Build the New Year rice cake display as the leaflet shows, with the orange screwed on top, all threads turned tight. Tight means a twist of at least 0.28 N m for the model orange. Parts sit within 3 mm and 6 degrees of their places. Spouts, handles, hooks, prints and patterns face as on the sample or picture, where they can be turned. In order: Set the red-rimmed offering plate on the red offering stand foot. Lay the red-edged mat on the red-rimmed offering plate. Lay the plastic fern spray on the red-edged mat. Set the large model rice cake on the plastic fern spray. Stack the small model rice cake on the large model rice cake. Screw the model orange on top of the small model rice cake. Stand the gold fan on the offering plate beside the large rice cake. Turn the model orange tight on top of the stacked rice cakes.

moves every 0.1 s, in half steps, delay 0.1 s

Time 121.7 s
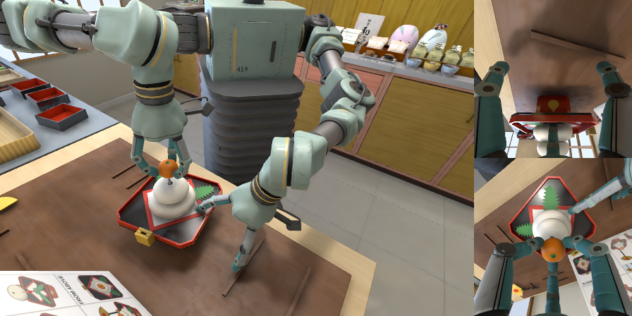C539 R468582338500600499492499400035t500475646i522513646m477513647e405525370 L502614326464592513514519403142t500582647i571459647m429459647e566559374

R499506503
R497512503
R500516504 Lm504502502
R499516503
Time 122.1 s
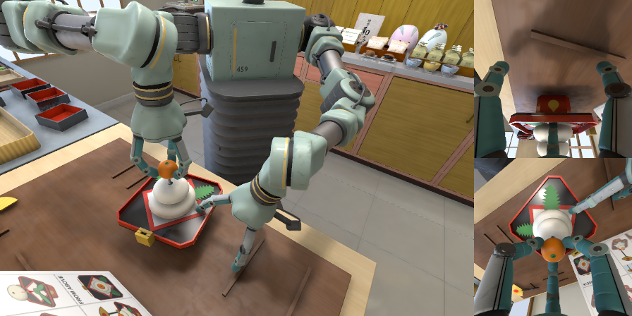C539 R468583338500600500492500400035t500475646i522513646m477513647e405525370 L502615326464592513514519403142t500582647i571459647m429459646e566559374

R501514502
R501512502
R502512504
R502512504
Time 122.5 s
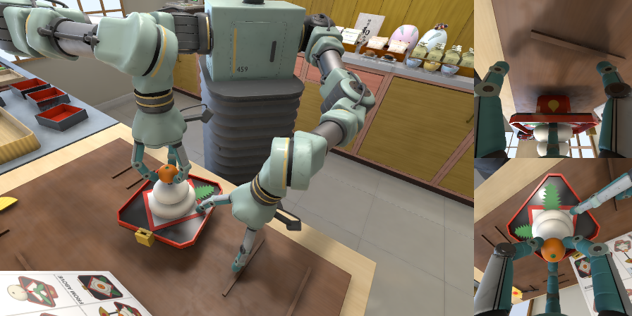C539 R467586338500600500492500400035t500475646i522513646m477513647e405527370 L502615325464592513514519403142t500582647i571459647m429459646e566559374

hold
Lm504502503
hold
hold
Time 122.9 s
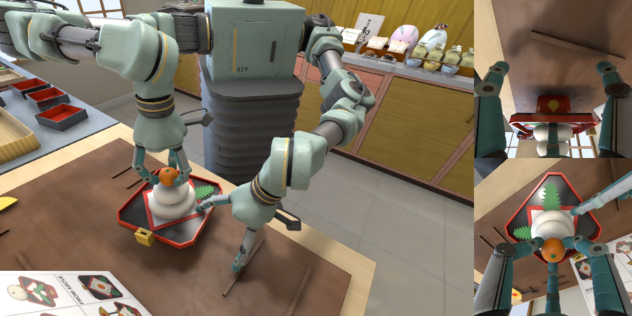C539 R467588338500600500492500400035t500475646i522513646m477513647e405528370 L502615325464592513514519403142t500582647i571459647m429459646e566559374

Lm505503502
hold
R502498504t500519491i477486487m524485486
R501500502t500530483i465479475m537478473
